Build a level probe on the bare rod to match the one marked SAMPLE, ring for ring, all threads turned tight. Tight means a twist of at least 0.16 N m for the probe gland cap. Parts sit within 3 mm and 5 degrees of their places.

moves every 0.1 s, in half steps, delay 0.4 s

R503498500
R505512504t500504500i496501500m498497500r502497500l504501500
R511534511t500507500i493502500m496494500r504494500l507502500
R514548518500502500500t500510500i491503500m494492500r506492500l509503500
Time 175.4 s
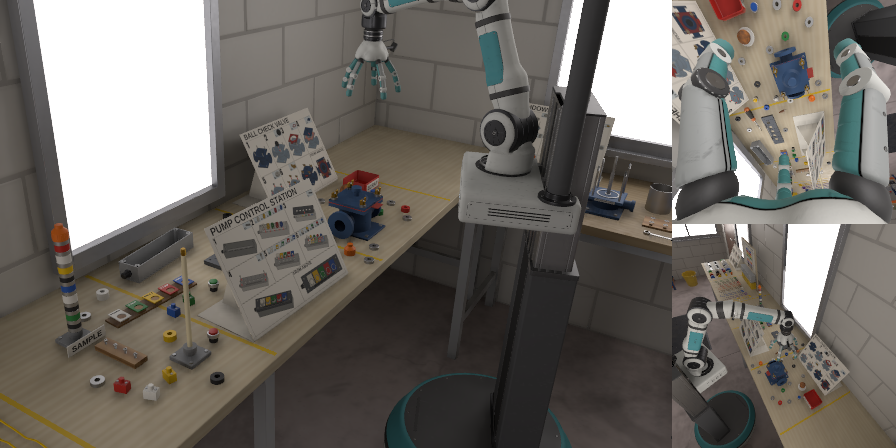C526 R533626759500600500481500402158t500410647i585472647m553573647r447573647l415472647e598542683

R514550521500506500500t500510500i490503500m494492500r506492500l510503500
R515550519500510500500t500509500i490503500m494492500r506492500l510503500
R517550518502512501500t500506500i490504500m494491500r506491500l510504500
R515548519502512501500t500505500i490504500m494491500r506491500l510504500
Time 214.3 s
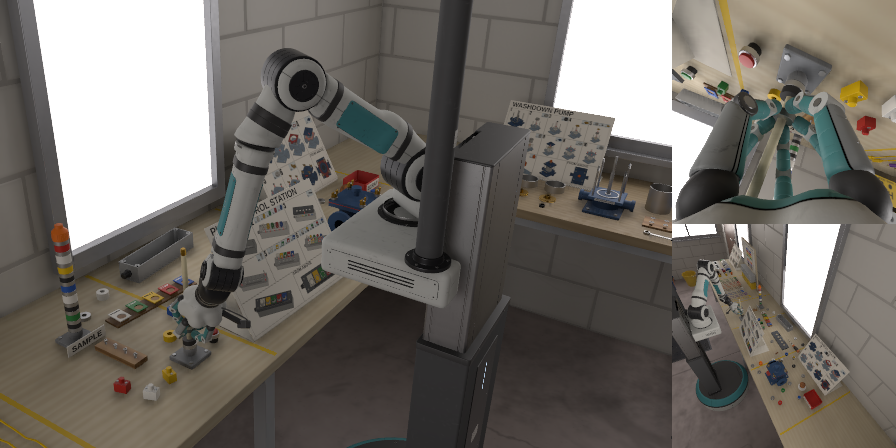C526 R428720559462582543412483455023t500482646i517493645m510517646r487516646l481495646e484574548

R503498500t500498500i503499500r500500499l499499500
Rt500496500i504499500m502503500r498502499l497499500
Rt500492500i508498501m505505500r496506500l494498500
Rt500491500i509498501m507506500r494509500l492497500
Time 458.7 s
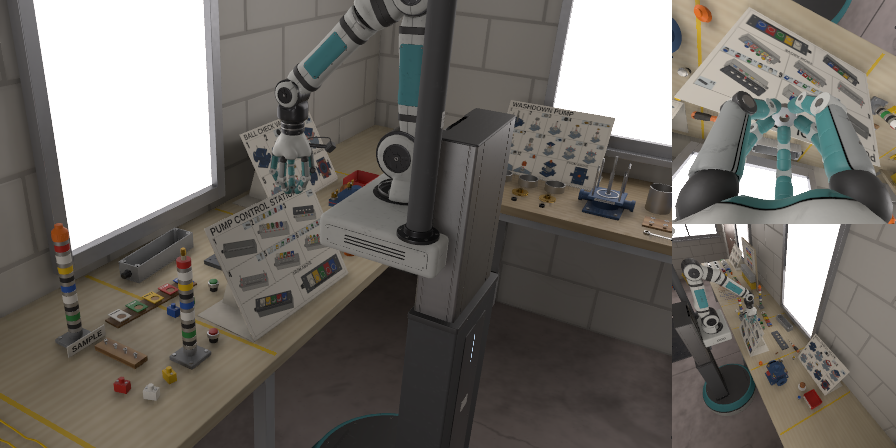C526 R476664641501600501411501454024t500481646i520494646m512517646r488516645l481494646e546536608

R445492407499498502500
R445492407
R445492407
R445492407
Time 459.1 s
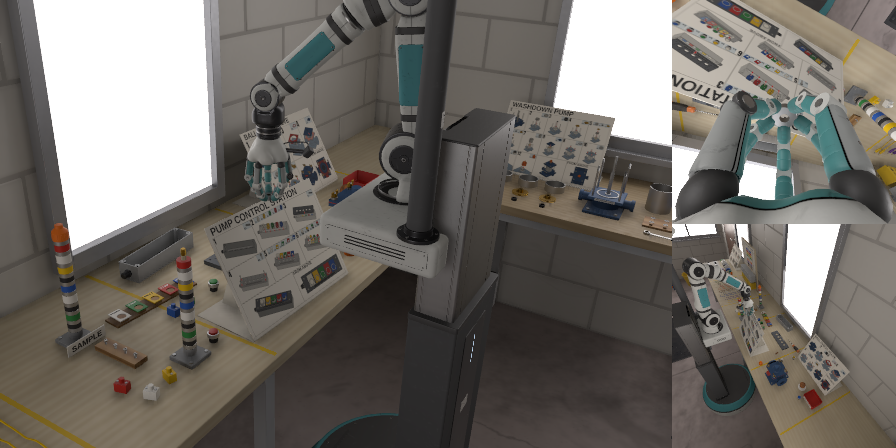C526 R463662621501600501411501454024t500481646i520494646m512517646r488516645l480494646e542536609

R445492407
R444492406
R443492407497498500500
R444490409
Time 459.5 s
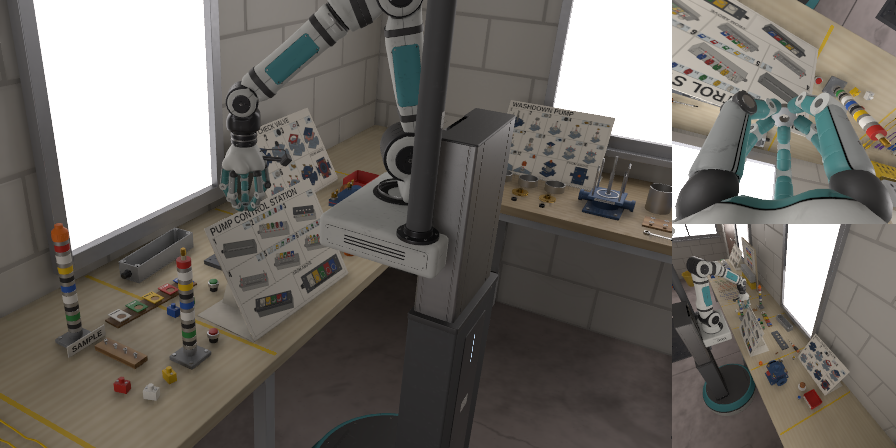C526 R451660600500600501411501453024t500481646i520494646m512517646r488516645l480494646e533537607

R446490410
R446488410
R450488418
R459490435
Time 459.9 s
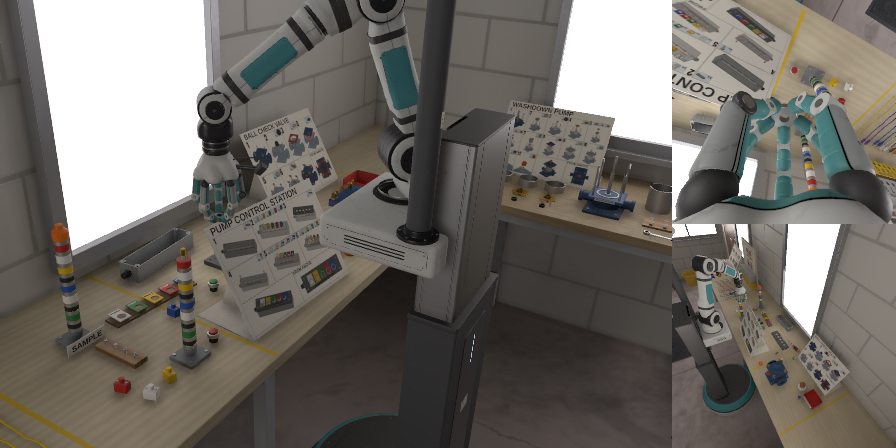C526 R439658580501600501412501453024t500481646i520494646m512517646r488516645l480494646e522540601

R476494459
R491496483i478504487r513485489l522509486
hold
R503498502
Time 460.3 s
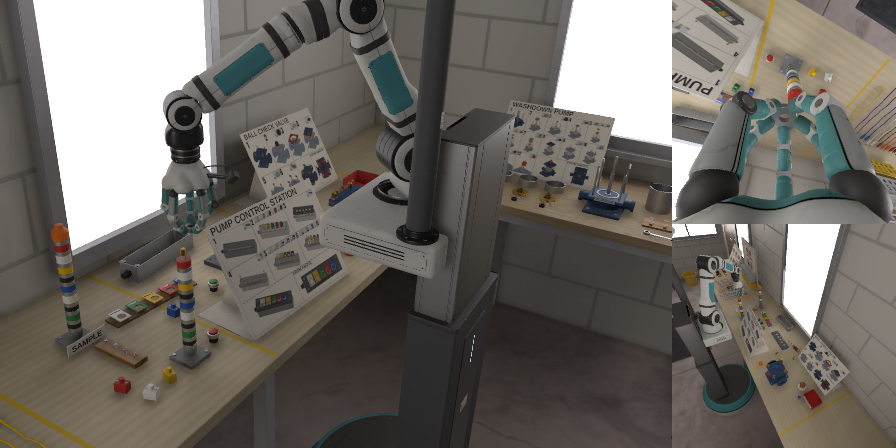C526 R427656562501600501412501453024t500481646i520494646m512517646r488516645l480494646e511545594

hold
R503508502
R504522505500500503500
R502532507
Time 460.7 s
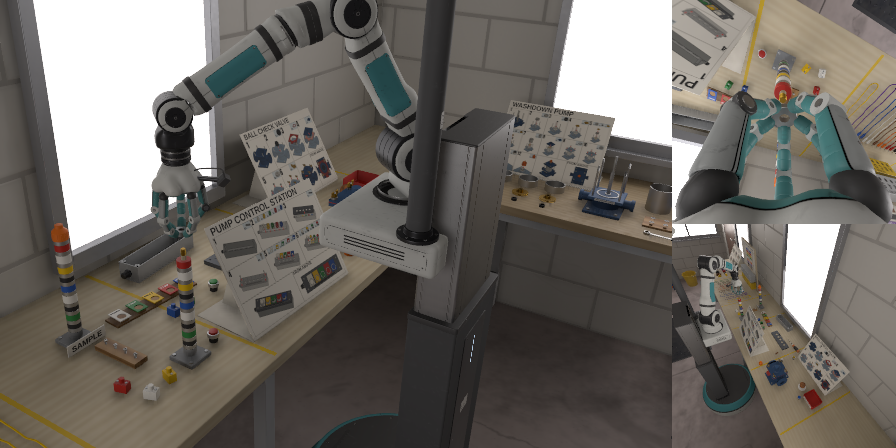C526 R426656560500600500412500453024t500481646i520494646m512517646r488516645l480494646e510546593

R504534505
R502528501
R503520500
R504516501
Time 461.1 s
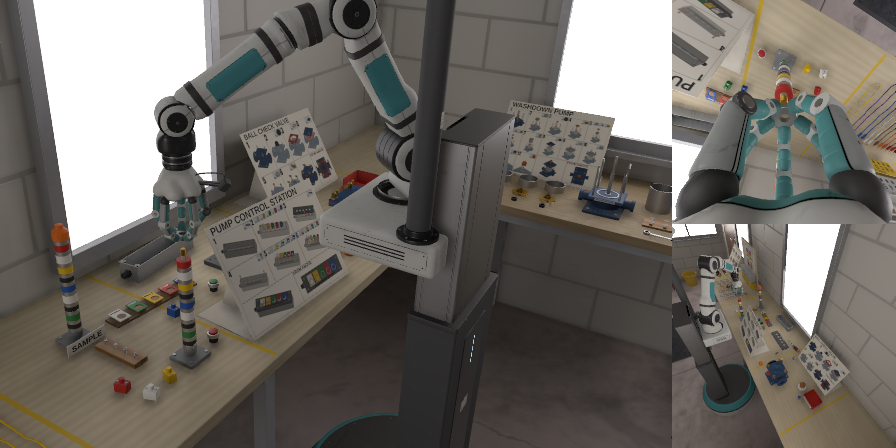C526 R426660560499600500412500453024t500481646i520494646m512517646r488516646l480494646e509546593

R503512502
R502508501
hold
hold
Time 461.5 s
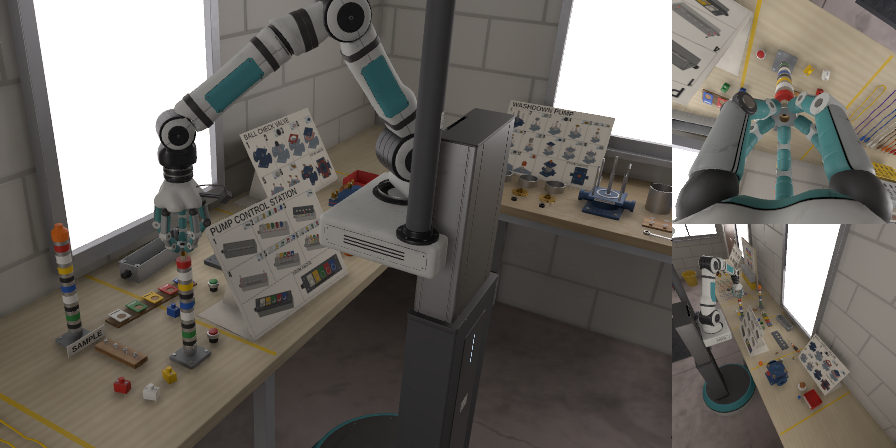C526 R426666561499600500412500453024t500481646i520494646m512517646r488516646l480494646e507548592

hold
R503510502
R503522502t500511494i483503490m488488491r509488492l517506490
R502520501t500504498i494501497m496496497r503496497l506502497
R502510501t500499500i501500500m501500500r500501500l499500500
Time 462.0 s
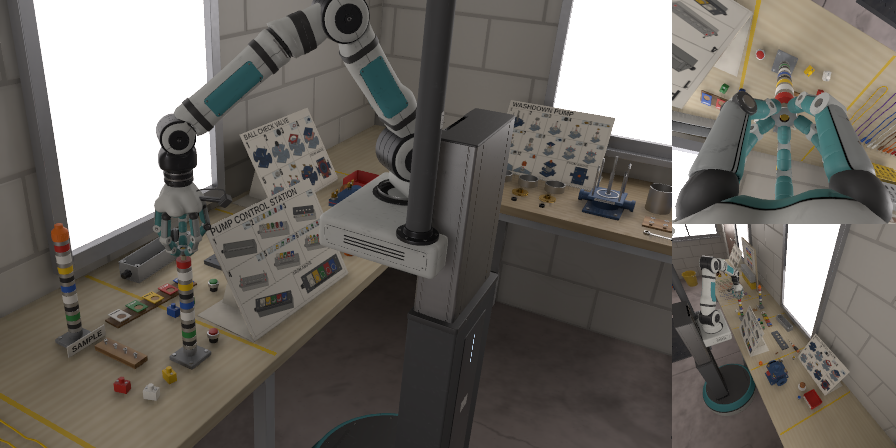C526 R426667561499600500412500453024t500481646i520494646m512517646r488516646l480494646e506548591

R502502501
Rt500499500m500501500r500501500
Ri500499500l499500500
Rt500497500i502499500m501502500r498502500l497499500
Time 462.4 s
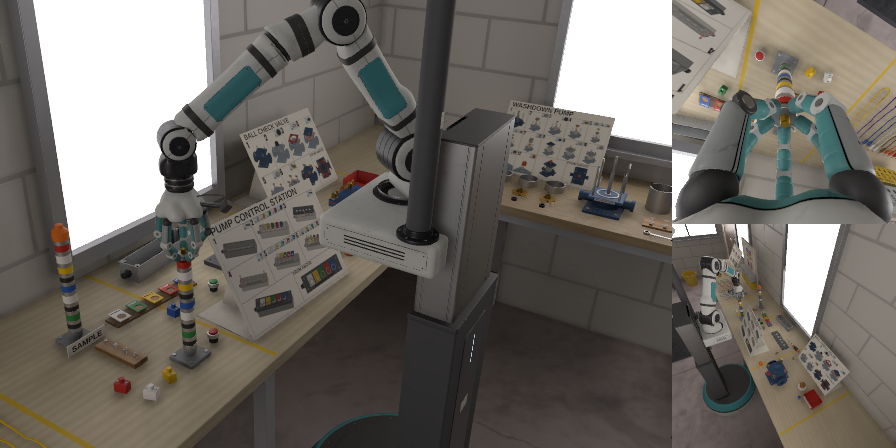C526 R426671561500600500412500453026t500480646i520494646m513518646r488517646l480494646e504549591

Rt500493500i506498500m503505500r496504500l494498500
Ri506497499l495498500
Ri504498500m502503500
R503494502i501499500m501500500
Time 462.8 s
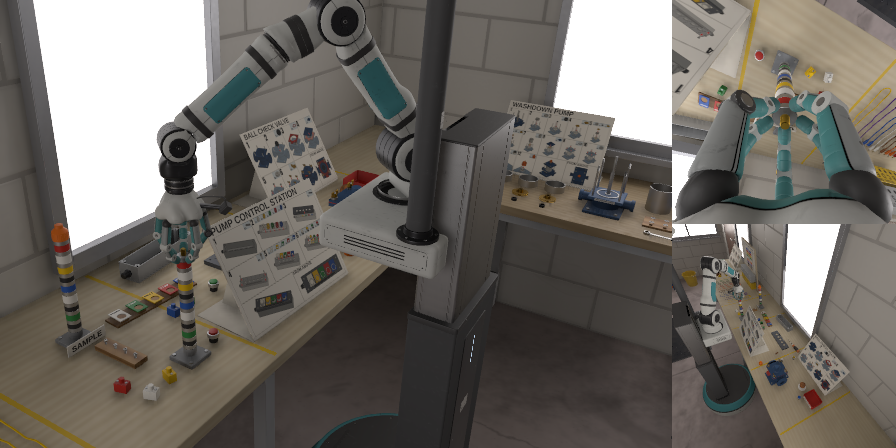C526 R426671561499600500412500453029t500478646i522493647m514519646r487519646l478493647e504549591

R503464502
R506432505500498500500
R517414521500494500500
R529414540500492500500
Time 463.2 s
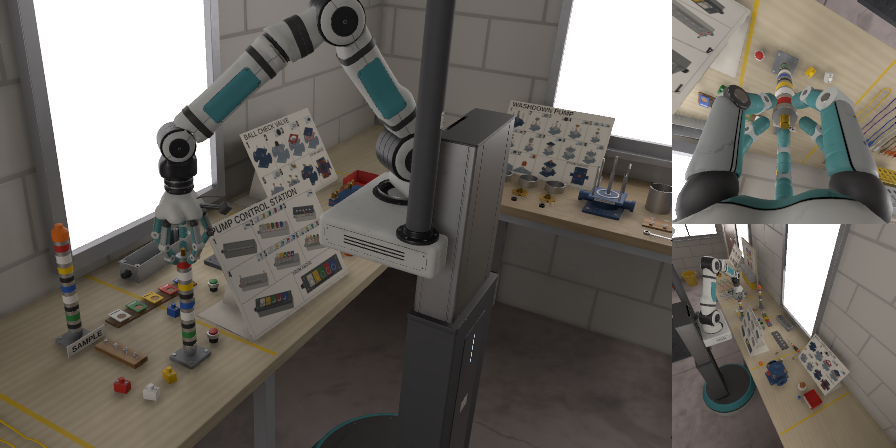C526 R426671561499600500412500453040t500472646i527491646m517523646r484522646l473492646e504549591

R542428563500490500500
R551444578500490500500
R555458586501490498500
R555466589501490498500
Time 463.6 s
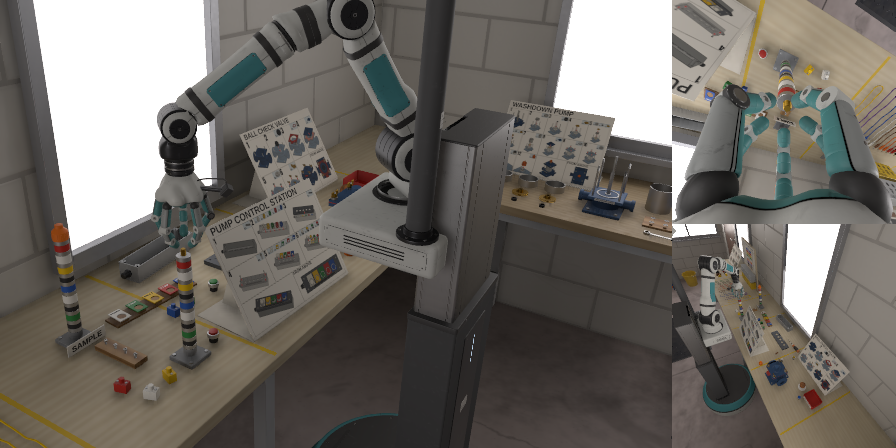C526 R428657564499600500413499450040t500472646i527491646m517523646r483522646l473491647e514543596

R556476591501490498500
R557486593501488498500
R558498595501488498500
R558508595500490500500
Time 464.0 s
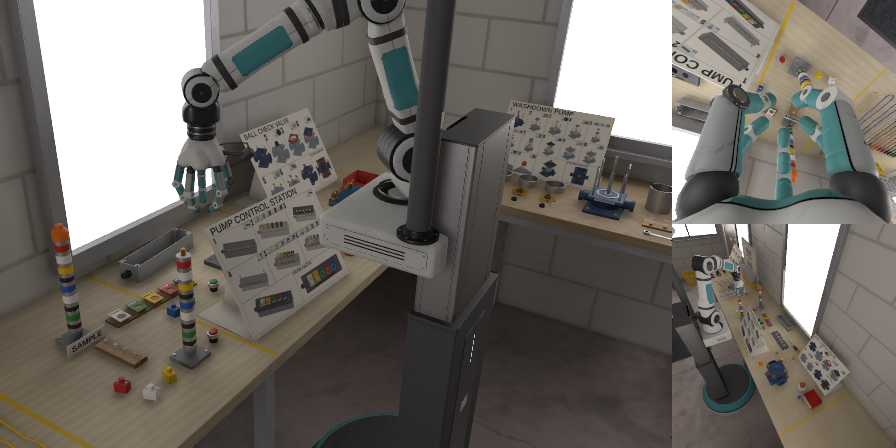C526 R438646581499600500417499444040t500472646i527491646m517523646r483522646l473491647e530538604

R556516594502490501500
R556522594503490500500
R556526591501490498500
R557528590501490498500
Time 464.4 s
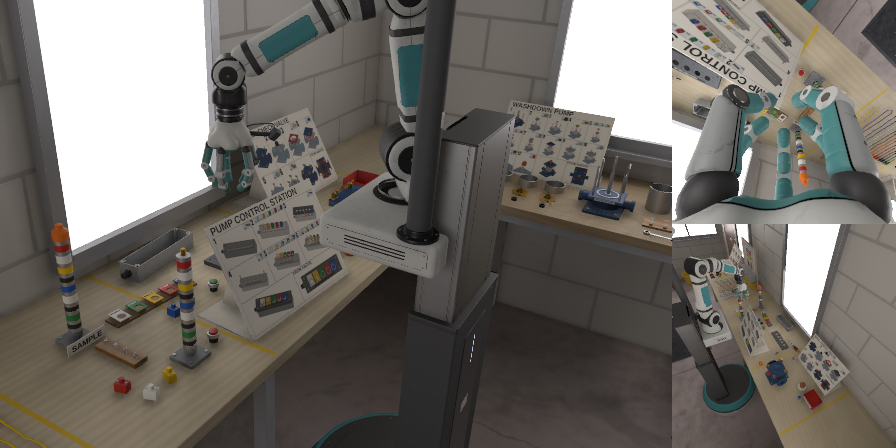C526 R451644601500600499422499437040t500472646i527491646m517523646r483522646l473491647e544536608

R560530589503490500500
R563532589503490500500
R564532587503488500500
R562532586501488498500
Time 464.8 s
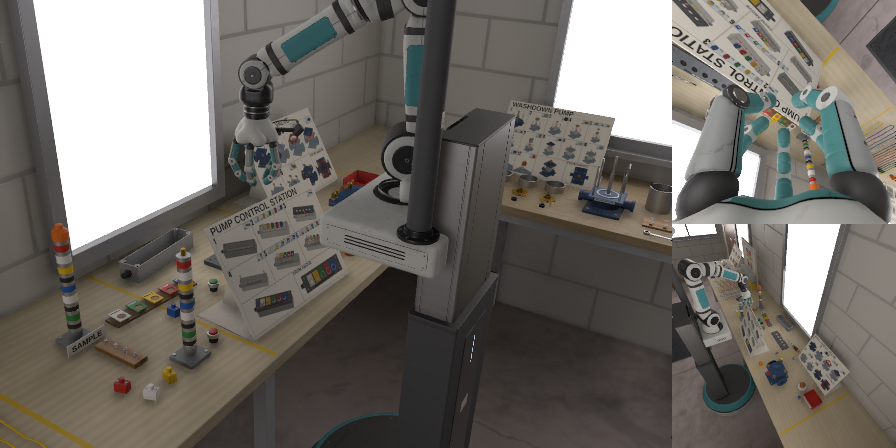C526 R463649620499600499427499431040t500472646i527491646m517523646r483522646l473491647e551536607

R563532585501490498500
R566534584503490500500
R567536583503490500500
R566536581501490498500
